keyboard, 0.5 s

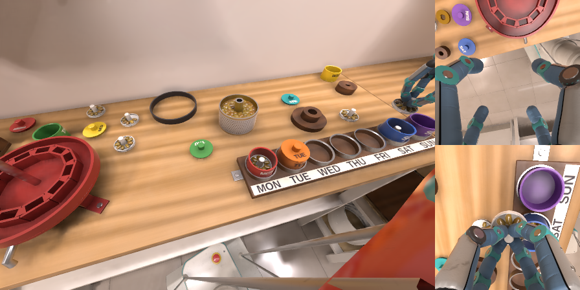R 455 216 308, 3 99 14, -46 13 -88, 6, tips 0 -8 123, 10 0 123, 0 12 124, -9 0 123. L -359 48 -6, 1 100 0, 71 0 70, 76, tips 0 45 123, 45 0 123, 0 -45 123, -45 0 123. Base. Head -30 52. Camera 314, 0 78 62, 100 0 0

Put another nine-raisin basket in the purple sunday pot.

R> d49 f1 s21 e2 x6 thumb 0 -1 1 index -1 1 0 middle 1 0 -1 ring 0 1 0
